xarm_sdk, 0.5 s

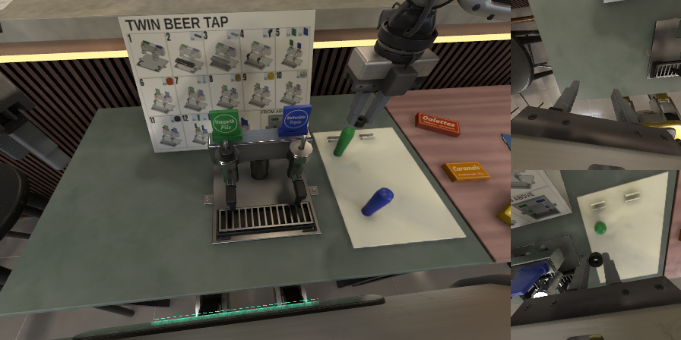R 401 -245 162, 0 0 -100, -1 -100 0, 25. L 321 274 210, 0 0 -100, -34 -94 0, 59. Base. Head -6 55. Camera 112 -8 429, 57 -6 -82, -10 -99 0
right.set_servo_cartesian([400.9, -244.9, 162.2, 179.9, -0.2, -0.6])
right.set_gripper_position(191)
left.set_servo_cartesian([321.2, 273.6, 210.2, 179.9, 0.1, -20.2])
left.set_gripper_position(460)
base.move(0.0, 0.0, 0.0)
head.move(-6.0, 55.1)

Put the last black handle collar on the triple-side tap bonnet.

right.set_servo_cartesian([352.7, -142.3, 213.1, 180.1, 0.0, -0.7])
right.set_gripper_position(179)
left.set_servo_cartesian([321.2, 273.6, 210.0, 179.9, 0.1, -20.2])
base.move(-0.1, 0.0, 0.0)
head.move(-6.2, 55.0)
